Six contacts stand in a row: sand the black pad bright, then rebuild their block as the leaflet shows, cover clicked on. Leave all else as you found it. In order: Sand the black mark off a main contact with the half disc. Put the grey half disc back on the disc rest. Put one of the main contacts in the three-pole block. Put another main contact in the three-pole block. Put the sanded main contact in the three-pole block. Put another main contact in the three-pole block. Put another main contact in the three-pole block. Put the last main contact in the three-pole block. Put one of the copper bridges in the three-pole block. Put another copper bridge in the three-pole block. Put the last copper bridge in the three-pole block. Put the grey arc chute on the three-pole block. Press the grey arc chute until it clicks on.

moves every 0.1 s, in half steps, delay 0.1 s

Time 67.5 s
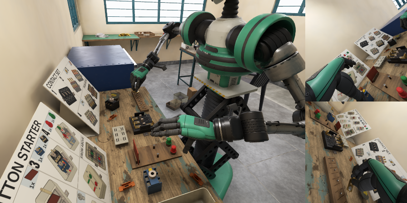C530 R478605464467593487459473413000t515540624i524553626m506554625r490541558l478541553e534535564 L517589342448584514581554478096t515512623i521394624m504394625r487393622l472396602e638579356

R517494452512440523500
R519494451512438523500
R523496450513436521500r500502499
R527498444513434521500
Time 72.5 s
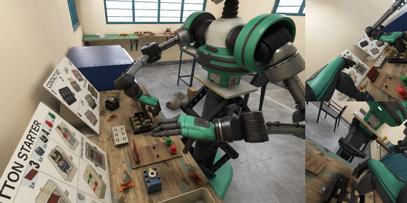C530 R500611411506600501598494520015t515532624i524562625m506562625r490540564l479539558e499554479 L517589342448584514581554478096t515512623i521394624m504394625r487393622l472396602e637579356

R485482571471566518500r500500501e498502678
R486486572469570515500e521502677
R483492571468570511500e542500669
R484496569467568509500e559492657
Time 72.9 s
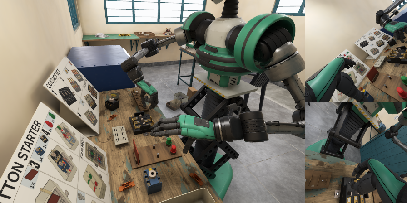C530 R496607423488598484597508476015t515532624i524562625m506562625r490540566l478539560e498555513 L517589342448584514581554478096t515512623i521394624m504394625r487393622l472396602e637579356

R482498568468570506500e573480645
R480500568467570504500
R478502569469570504500
R478504569471572503500
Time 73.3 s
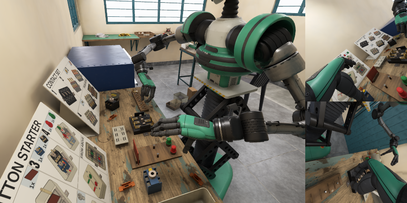C530 R491606437471591472572501430015t515532624i524562625m506562625r490540566l478539560e513551544 L517589342448584514581554478096t515512623i521394624m504394625r487393622l472396602e638578356

R477504565476572499500
R473504562481568495500
R476504553484558491500
R480502542487550490500
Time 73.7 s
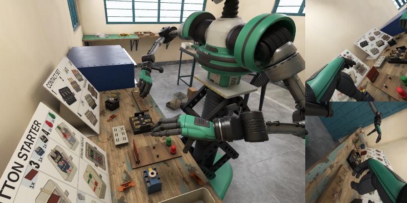C530 R486607452457587475528487405015t515532624i524562625m506562625r490540566l478539560e527540560 L518589342448584514581554478096t515512623i521394624m504394625r487393622l472396602e638579356

R481502540489546489500
R481500540488544487500
R480500542488544486500
R480498541489546483500
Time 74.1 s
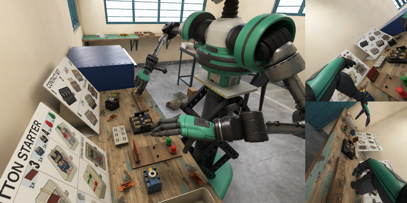C530 R482607461457588482494477403015t515532624i524562625m506562625r490540566l478539560e533534564 L517589342448584514581554478096t515512623i521394624m504394625r487393622l472396602e638578356

R477498544488552481500
R472498554485560478500
R471500563483568474500e507464506
R470500566486570471500e504466500
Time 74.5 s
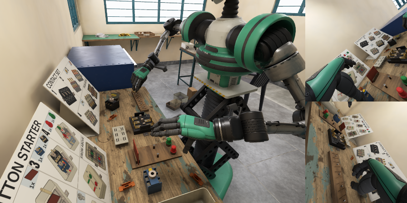C530 R477607471464592488456472415015t515532624i524562625m506562625r490540566l478539560e535528565 L517589342448584514581554478096t515512623i521394624m504394625r487393622l472396602e638578356

R471504563489570468500
R471506561494566468500
R476510553497556471500
R484518535500540478500
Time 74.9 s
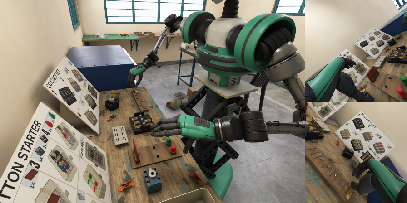C530 R472608485481598494416480450015t515532624i524562625m506562625r490540566l478539560e536523566 L517589342448584514581554478096t515512623i521394624m504394625r487393622l472396602e638578356

R490518519502524484500
R497512508
hold
hold
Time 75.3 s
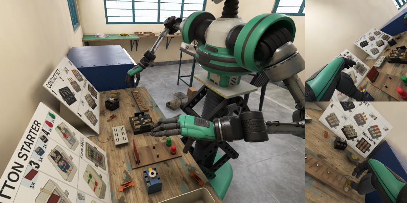C530 R470612490492600497406492468015t515532624i524562625m506562625r490540566l478539560e535526565 L517589342448584514581554478096t515512623i521394624m504394625r487393622l472396602e638578356

R502500499500502500500
hold
hold
R499498498
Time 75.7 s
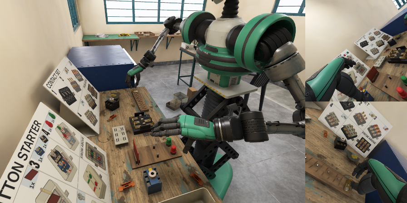C530 R470612490492600497405492469015t515532624i524562625m506562625r490540566l478539560e535526565 L517589342448584514581554478096t515512623i521394624m504394625r487393622l472396602e638578356

hold
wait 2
R498508501
R498518501501498502500
R498522501
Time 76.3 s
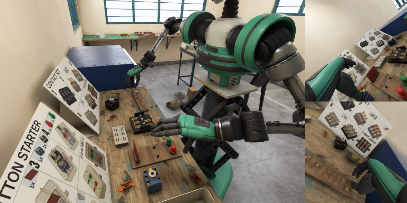C530 R470613490492600497405492469015t515532624i524562625m506562625r490540566l478539560e535527565 L517589342448584514581554478096t515512623i521394624m504394625r487393622l472396602e638578356

R498520501t500503500i500497500m500497500
R500516500t500505500i500495500m500495500
R502510499i500495500m500495500
R501506502t500505500i500494500m500495500
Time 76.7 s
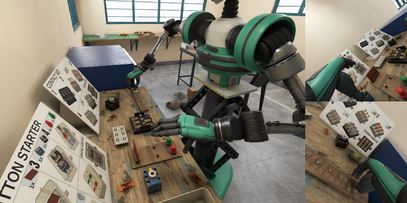C530 R469617490491600497406491468008t515535624i524558626m506558625r490540566l478539560e534530565 L517589342448584514581554478096t515512623i521394624m504394625r487393622l472396602e638578356

Rt500504500i500494500m500495500
R500502500t500504500i500494500m500495500
Rt500502500i500497500m500498500
R500500500t500507497i499497498m500498498r500500499l501500499
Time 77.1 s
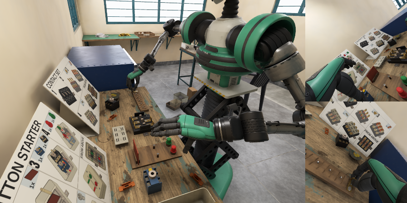C530 R469617490491600497406491468000t515538625i524553626m506554626r490540566l478539560e534531565 L517589342448584514581554478096t515512623i521394624m504394625r487393622l472396602e638578356

Rt501513495i498494497m500495497r500500497l501500497
R500496500t502518493i498492496m499493496
R500474500498498501500t502516494r500500497
R502452495500492504500t502516494i498491497m499492496r500500497l501500498
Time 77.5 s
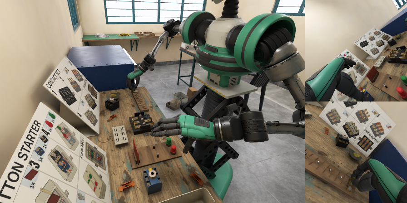C530 R469617490491600497406491468000t515540624i524553625m506554625r490540563l479539557e534531565 L517589342448584514581554478096t515512623i521394624m504394625r487393622l472396602e638578356

R511454478500472517500l501500498
R520470459503452529500r500500497l500500498
R527486448506438530500r500500497l500500498
R529492443509434529500
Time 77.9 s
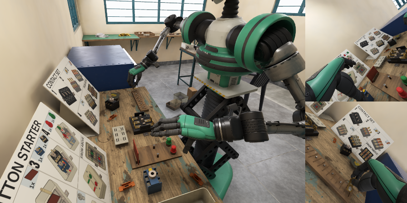C530 R472609484478597495419479446000t515540624i524552626m506553625r490540560l479539555e536524565 L518589342448584514581554478096t515512623i521394624m504394625r487393622l472396602e638578356

R527498444511432528500r500501497l500501498
R525500445513434527500
R521500451513440523500
R520500458514450518500r499501499l500501499
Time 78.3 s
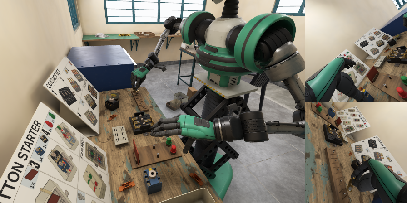C530 R477608472463592490458474413000t515540624i524552626m506553625r490540557l479540552e535526565 L517589342448584514581554478096t515512623i521394624m504394625r487393622l472396602e638578356

R517500461511454517500
R516500464510456515500
R514500466510458513500r500502499l500501499
R514500466510460513500
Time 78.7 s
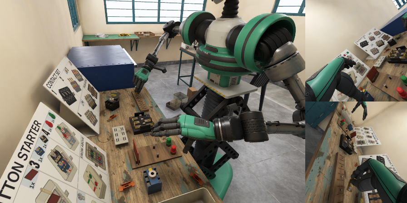C530 R480608464456589484492479403000t515540624i524552626m506553625r490541557l478541552e534533564 L517589342448584514581554478096t515512623i521394624m504394625r487393622l472396602e638578356

R516500464512456513500
R518500458513450512500
R520498453513444510500
R522496448516438507500
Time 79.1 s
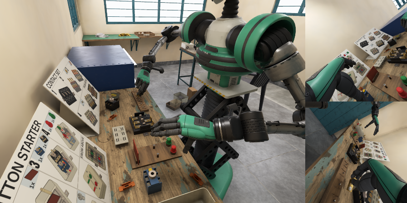C530 R483608456455586478525488404000t515540624i524552626m506553625r490543556l478542551e531540562 L517589342448584514581554478096t515512623i521394624m504394625r487393622l472396602e638578356

R522494442519432505500
R521492440524428501500
R519492441529430497500e426560407
R518492443531432496500
